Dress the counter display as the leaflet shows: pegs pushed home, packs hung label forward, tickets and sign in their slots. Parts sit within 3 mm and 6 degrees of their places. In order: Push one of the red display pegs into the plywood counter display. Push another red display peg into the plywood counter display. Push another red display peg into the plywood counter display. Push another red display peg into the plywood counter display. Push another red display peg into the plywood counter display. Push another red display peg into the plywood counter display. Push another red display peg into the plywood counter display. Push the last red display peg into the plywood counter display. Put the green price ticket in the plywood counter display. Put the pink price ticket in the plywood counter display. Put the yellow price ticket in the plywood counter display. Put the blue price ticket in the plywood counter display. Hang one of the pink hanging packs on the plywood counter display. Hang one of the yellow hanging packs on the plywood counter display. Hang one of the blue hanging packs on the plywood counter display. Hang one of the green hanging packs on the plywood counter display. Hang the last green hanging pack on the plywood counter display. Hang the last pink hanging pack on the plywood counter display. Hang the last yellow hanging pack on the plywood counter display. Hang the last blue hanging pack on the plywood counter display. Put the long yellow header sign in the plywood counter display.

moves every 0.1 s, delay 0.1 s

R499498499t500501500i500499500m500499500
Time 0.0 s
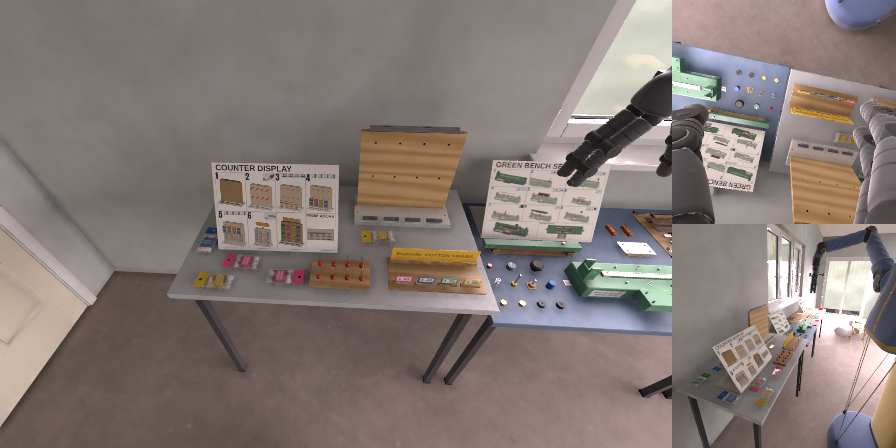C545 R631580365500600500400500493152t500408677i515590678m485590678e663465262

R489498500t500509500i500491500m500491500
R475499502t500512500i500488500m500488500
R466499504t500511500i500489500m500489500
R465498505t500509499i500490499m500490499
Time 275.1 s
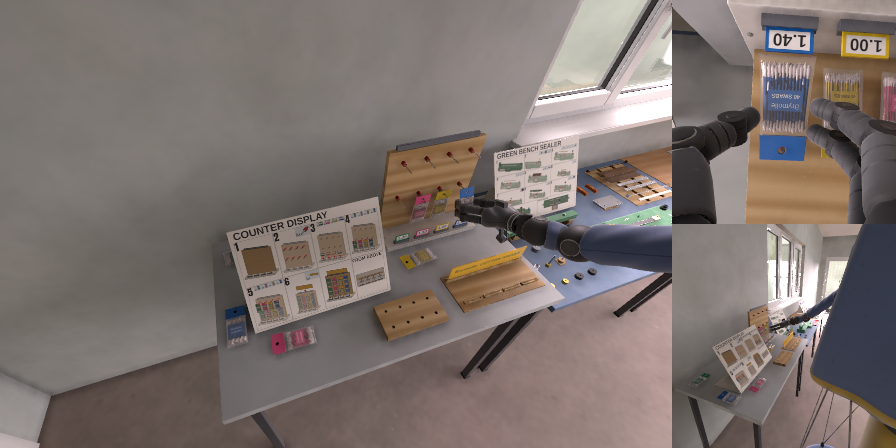C545 R617674448470535589405500468051t500463676i515536678m485536678e683572300

R497504505518501506500
R498504504516501505500
R498503503513500504500
R498501500508500502500
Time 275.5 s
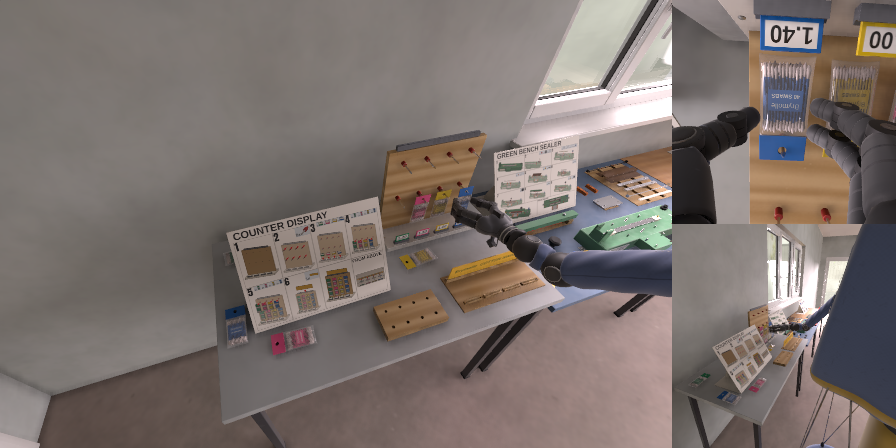C545 R616676451468512594405500467051t500463676i515536678m485536678e677584306

hold
hold
hold
Rt500506499i500495499m500496500
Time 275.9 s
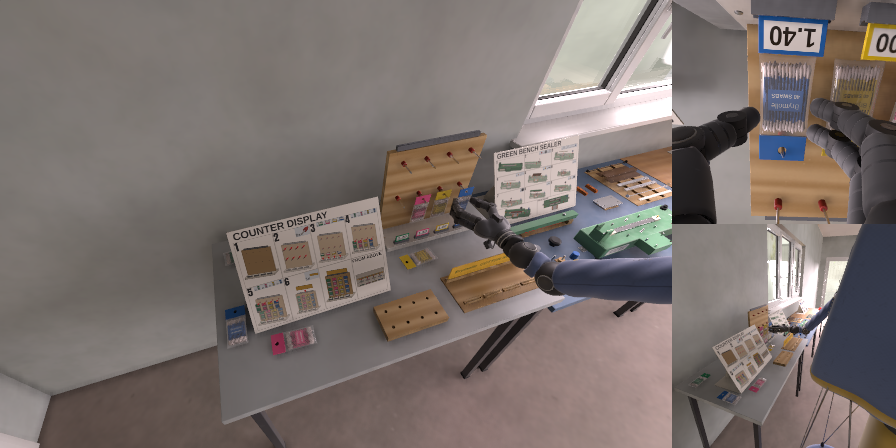C545 R616676451468507594405500467051t500463676i515536678m485536678e676586307

Rt500502500i500498500m500499500
Rt500499500i500501500m500501500
Rt500498500i500502500m500502500
Rt500497500i500503500m500503500
Rt500496500i500504500m500504500
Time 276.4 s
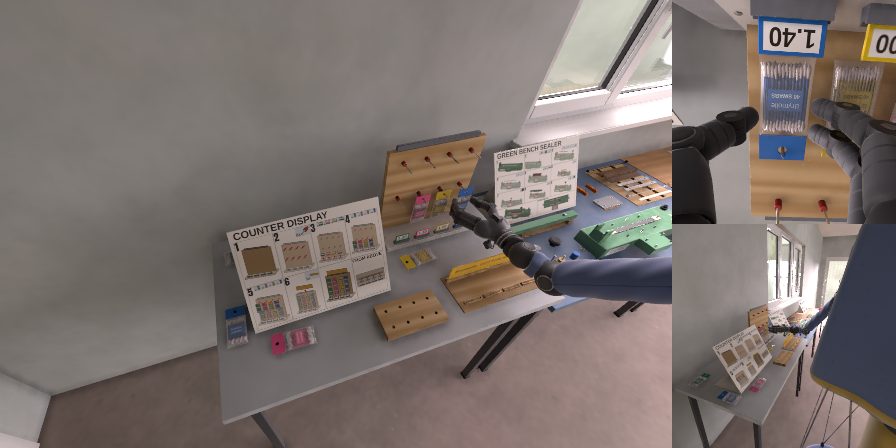C545 R616676451468507594405500467055t500461677i515538678m485538678e676586307

Rt500495500i500504500m500504500
hold
Rt500498500
hold
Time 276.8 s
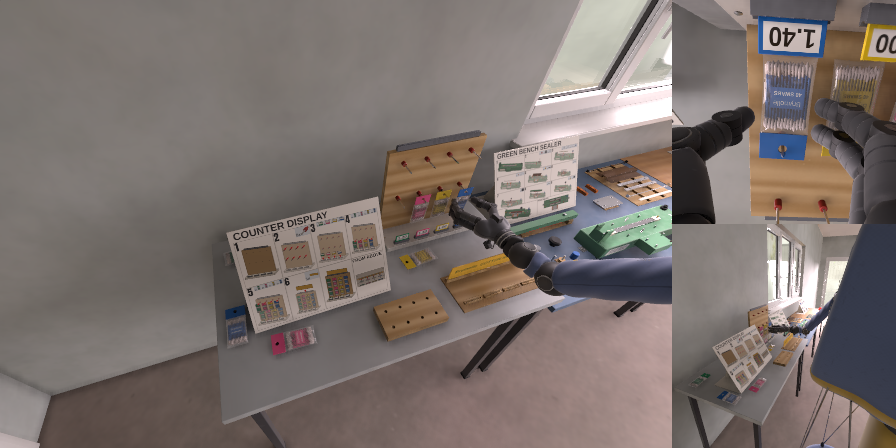C545 R616676451468507594405500467063t500456677i515542678m485542678e676586307

hold
R500498497
R501498494
hold
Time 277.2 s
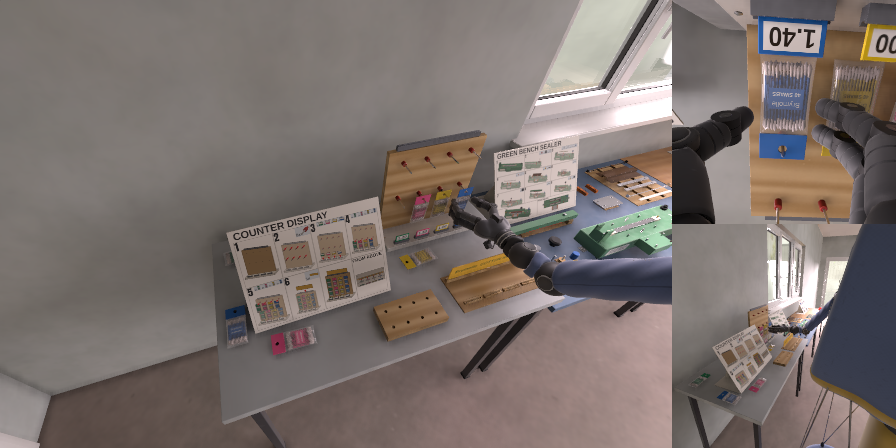C545 R616676450468507594405500468063t500456677i515542678m485542678e677586306

hold
R499498499
hold
hold
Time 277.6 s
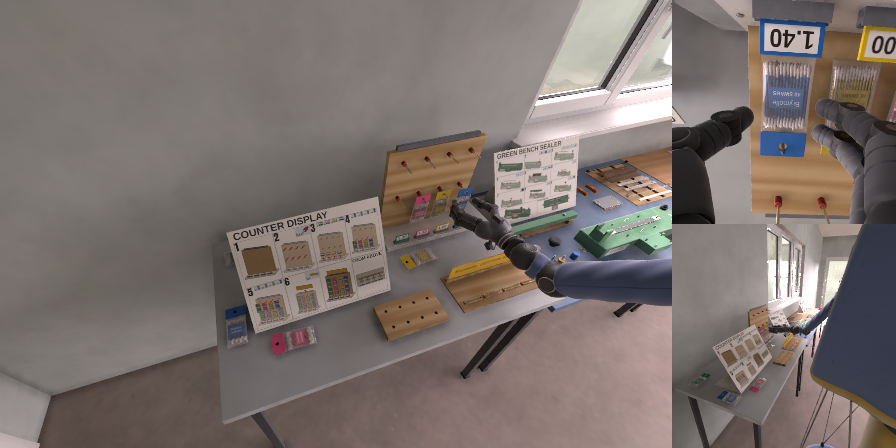C545 R616676449468507594405500467063t500456677i515542678m485542678e677586306

R501496494t500507500i500493500m500493500
R502494491t500512500i500488500m500488500
R501489493501500501500t500512500i500488500m500488500
R499486497502500501500t500512500i500487500m500488500e500497501
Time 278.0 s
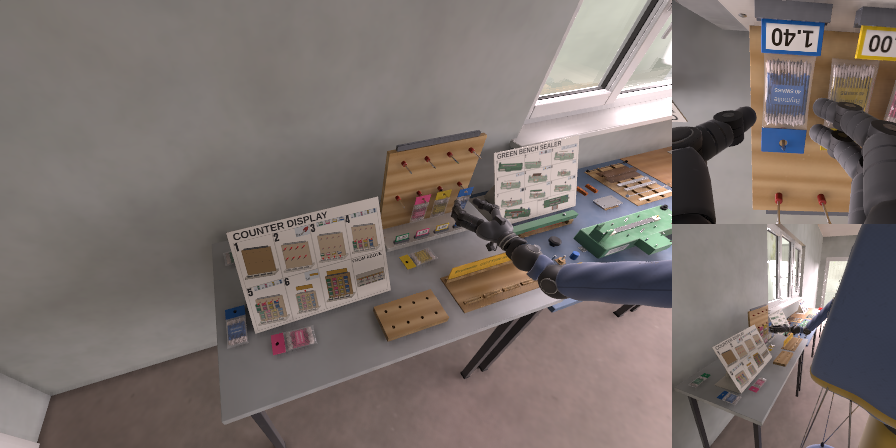C545 R617675447468507594405500468048t500464677i515535678m485535678e678585303

R499485499503500500500t500502500i500498500m500499500
R499484500t500505499i500496499m500497499
R499484499502500501500t500504500i500496500m500495500
R499484499502500501500t500504499i500496499m500497499
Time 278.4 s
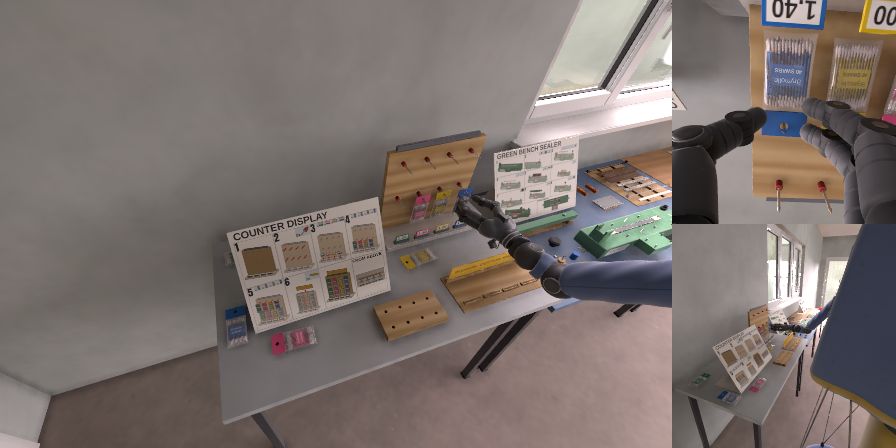C545 R617669447468504595405501468035t500471676i515528678m485529678e679583302

R500485499502499500500t500502500i500497500m500498500
R499486501502499500500
R498490502t500503500i500497500m500498500
R497494504501500500500t500499500i500500501m500501500
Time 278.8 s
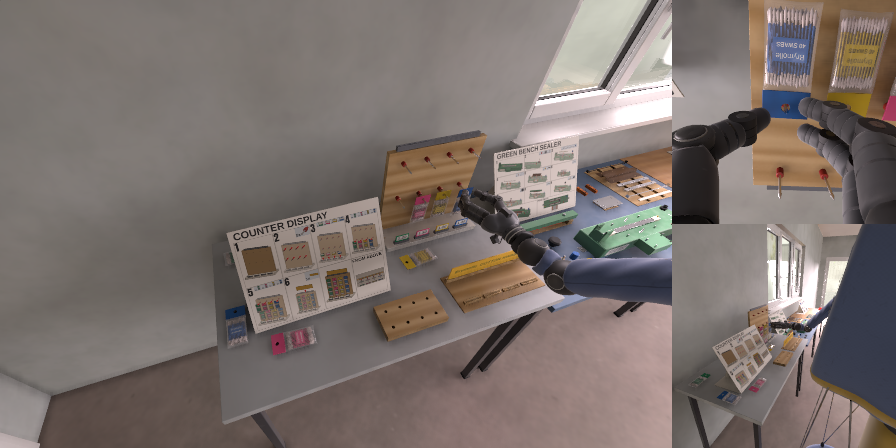C545 R617664448467501594406501467028t500474676i515524678m485526677e680582302

R497497504t500503500i500498500m500498500
R497498504t500500501i500501500m500498501
R498498504t500502500i500498499m500499500
R498498504t500499500i500501500m500499500
